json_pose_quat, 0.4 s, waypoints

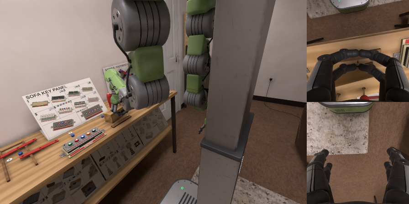R 66 -423 609, 0 0 -100, 100 -1 0, 126, tips 18 -74 147, 18 74 147, -18 74 147, -18 -74 147. L 501 20 890, -3 0 -100, 18 98 -1, 0, tips 18 8 130, 18 -5 130, -18 -10 132, -18 9 132. Base. Camera -181 475 1330, 60 -68 -43, -78 -62 -9
{"right": {"position": [0.066, -0.423, 0.609], "rotation": [0.000, -0.709, -0.705, 0.002], "gripper": 0.126, "thumb": [0.018, -0.074, 0.147], "index": [0.018, 0.074, 0.147], "middle": [-0.018, 0.074, 0.147], "ring": [-0.018, -0.074, 0.147]}, "left": {"position": [0.501, 0.020, 0.890], "rotation": [0.017, -0.091, -0.996, 0.001], "gripper": 0.000, "thumb": [0.018, 0.008, 0.130], "index": [0.018, -0.005, 0.130], "middle": [-0.018, -0.010, 0.132], "ring": [-0.018, 0.009, 0.132]}, "base": [0.000, 0.000, 0.000]}

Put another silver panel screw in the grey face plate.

{"right": {"position": [0.065, -0.422, 0.610], "rotation": [-0.001, -0.709, -0.705, 0.003]}, "left": {"position": [0.489, 0.113, 0.901], "rotation": [0.017, -0.380, -0.925, -0.006], "thumb": [0.018, 0.007, 0.129], "index": [0.018, -0.002, 0.129], "middle": [-0.018, -0.004, 0.129], "ring": [-0.018, 0.003, 0.129]}}
